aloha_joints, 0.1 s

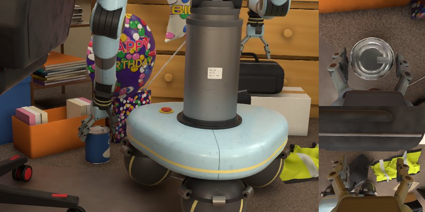R joints 51 0 61 0 -90 0, 628 -242 331, 0 0 -100, 0 -100 0, 104. L joints 1 11 68 -1 -32 38, 300 374 94, 27 16 -95, 53 -85 1, 104. Torso joints 77. Camera -1488 171 725, 96 -1 -28, -1 -100 2
[0.018, 0.195, 1.183, -0.016, -0.551, 0.664, 1.00, 0.897, 0.001, 1.059, 0.001, -1.577, 0.000, 1.00, 0.077]

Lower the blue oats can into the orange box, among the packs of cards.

[0.027, 0.195, 1.169, -0.012, -0.549, 0.658, 1.00, 0.897, 0.001, 1.059, 0.001, -1.577, 0.000, 1.00, 0.077]
